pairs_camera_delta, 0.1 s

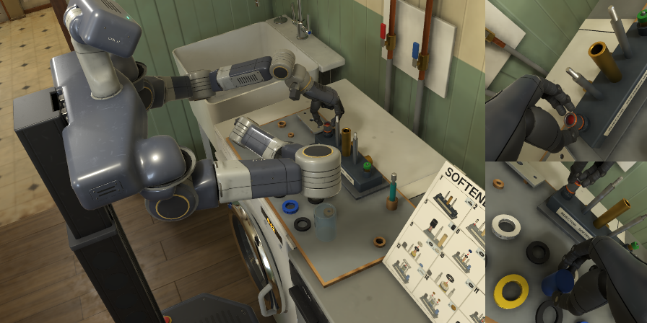R 132 30 1389, 15 75 64, 88 -40 26, 31, tips 15 23 125, 24 69 125, 6 69 125, -10 40 66, -21 39 60. L 257 -122 1453, 16 73 66, -99 9 14, 24, tips 14 -27 124, 24 -65 125, 6 -67 125, -10 -43 56, -22 -42 51. Base. Camera 1839, -15 -75 -64

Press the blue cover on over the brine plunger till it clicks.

R: position x=+0 y=+0 z=+0 rotation rx=-0.1 ry=+0.0 rz=+0.0 grip=-15 thumb thumb_x=+0 thumb_y=+7 thumb_z=-2 index index_x=-1 index_y=-1 index_z=-1 middle middle_x=+0 middle_y=-2 middle_z=-1 ring ring_x=+0 ring_y=+0 ring_z=-1 little little_x=-1 little_y=+0 little_z=+0 | L: position x=-21 y=-14 z=-8 rotation rx=+0.4 ry=+2.2 rz=+2.0 grip=+15 thumb thumb_x=+1 thumb_y=+11 thumb_z=+0 index index_x=+0 index_y=-12 index_z=+0 middle middle_x=+0 middle_y=-10 middle_z=+0 ring ring_x=+0 ring_y=+0 ring_z=+3 little little_x=+1 little_y=+2 little_z=+3 | base forward=+0 left=+0 turn_left=+0.0
